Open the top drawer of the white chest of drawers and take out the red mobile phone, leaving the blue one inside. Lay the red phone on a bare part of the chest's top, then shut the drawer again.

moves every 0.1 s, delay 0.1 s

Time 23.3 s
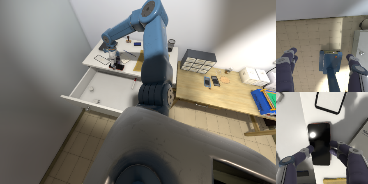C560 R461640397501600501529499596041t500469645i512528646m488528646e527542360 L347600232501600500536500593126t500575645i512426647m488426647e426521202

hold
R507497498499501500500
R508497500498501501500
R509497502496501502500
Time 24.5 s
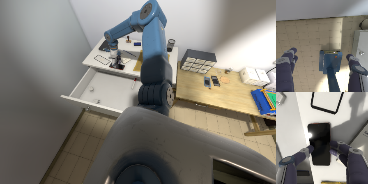C560 R461642400497600494529507596041t500469645i512528646m488528646e525544361 L347600232500600500536500593126t500575645i512426647m488426647e425521202

hold
hold
hold
hold
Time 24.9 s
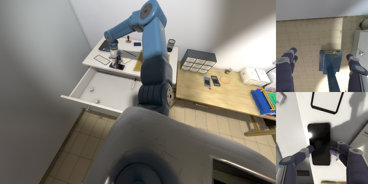C560 R461642400498600494529507595041t500469645i512528646m488528646e525544360 L347600232501600500536500593126t500575645i512426647m488426647e425521202

hold
R507498497t500518495i500487497m500487497
Rt500505499i500496499m500496499
R508497497t500499500i500501500m500501500
Rt500497500i500503500m500503500
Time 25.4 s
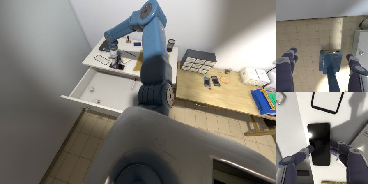C560 R461642400498600494529507596042t500469645i512528646m488528646e525544360 L347600232500600500536500593126t500575645i512426647m488426647e425521202

Rt500494500i500506500m500506500
Rt500490500i500510500m500509500
Rt500489501i500508501m500508501
Rt500491501
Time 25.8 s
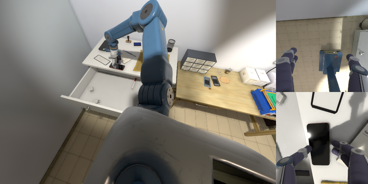C560 R461642400498600494529507596060t500460645i512537646m488537646e525544361 L347600232500600500536500593126t500575645i512426647m488426647e425521202

Rt500496501
Rt500502500
R507495497t500501500i500503500m500504500
R506487495499500499500m500503500
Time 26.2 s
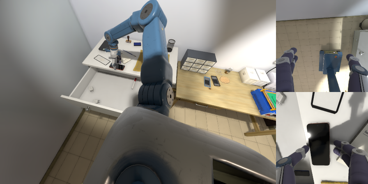C560 R461642400498600494529507596064t500457645i512539647m488538647e525544361 L347600232500600500536500593126t500575645i512426647m488426647e425521202

R503480489498499499500
R497478474496494497500
R491482458494490495500
R487488446492487493500
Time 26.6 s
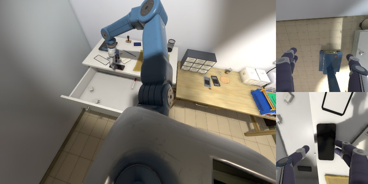C560 R458635391502599489522510597067t500457645i512541647m488541647e523538358 L347600232500600500536500593126t500575645i512426647m488426647e425521202

R486493440491485492500
R486497438491485492500
R486500438491485492500
R485501438492486493500
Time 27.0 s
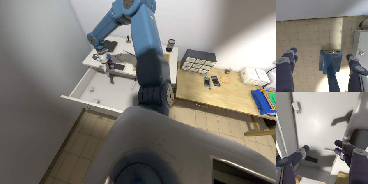C560 R452633369515597481505518598067t500457645i512541647m488541647e511530353 L347600232500600500536500593126t500575645i512426647m488426647e425521202

R484502438492486493500
R485503438492487494500
R485504438493487495500
R487505438493487495500
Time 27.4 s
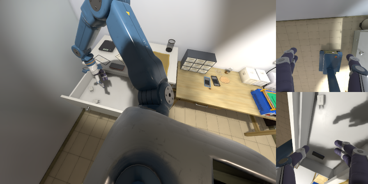C560 R444635341530592476486529594067t500457645i512541647m488541647e484522334 L347600232500600500536500593126t500575645i512426647m488426647e426520202

R487505436493487495500
R488506436493487495500
R489508436493486495500
R490511436492486495500
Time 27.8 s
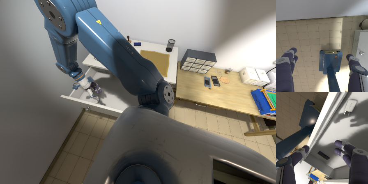C560 R439637316543587476471539587067t500457645i512541647m488541647e466522310 L347600232500600500536500593126t500575645i512426647m488426647e425520202

R491514437491486496500
R494522441490485496500
R499532448490484495500
R505541464492485495500
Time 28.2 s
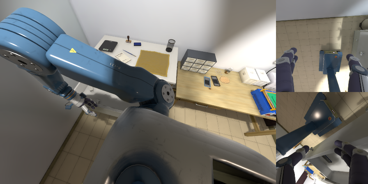C560 R436644295553581476458549576067t500457645i512541647m488541647e457528293 L347600232500600500536500593126t500575645i512426647m488426647e425521202

R509543484495488496500
R510537497496492498500
R507525503498496499500
R504511502
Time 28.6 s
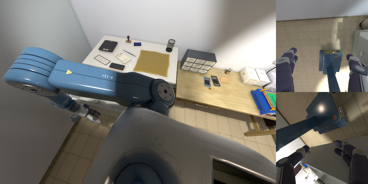C560 R439661290561576480451557566067t500457645i512541647m488541647e448546288 L347600232500600500536500593126t500575645i512426647m488426647e425520202

R503502500
hold
hold
R503498504
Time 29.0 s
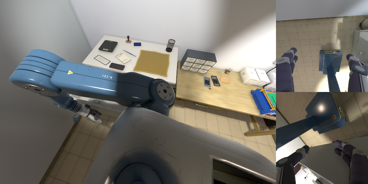C560 R440662290561576480450557566067t500457645i512541647m488541647e448547289 L347600232500600500536500593126t500575645i512426647m488426647e425521202

R506498509500499501500
R507498513
R507499515502498500500
R508500522503497499500
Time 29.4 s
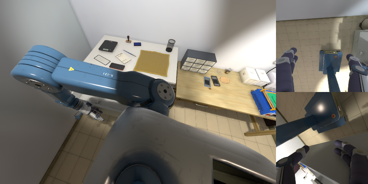C560 R441662294561577481449556565066t500457645i512541647m488540647e449546291 L347600232501600500536500593126t500575645i512426647m488426647e425521202

R511500530504496499500m500502500
R514500539506496499500
R515501544507496499500m500504500
R516501548508495498500
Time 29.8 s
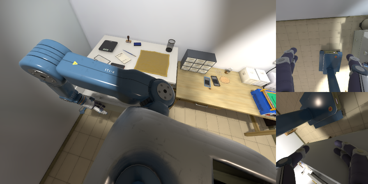C560 R445662307563577490446553565066t500457645i512541647m488540647e450545298 L347600232501600500536500593126t500575645i512426647m488426647e425521202

R517501549508494498500m500504499
R516501548508494498500
R516501549508494499500m500504499
R516501549508494499500m500504500
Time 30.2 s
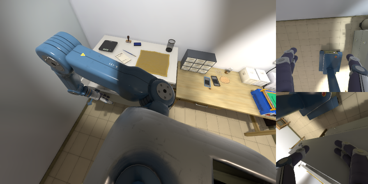C560 R451663327566575502442548566066t500457645i512541647m488540646e452546309 L347600232501600500536500593126t500575645i512426647m488426647e425521202

R517501548508494498500
R516501548508493498500m500505500
R516501548508493498500
R517501548509493498500
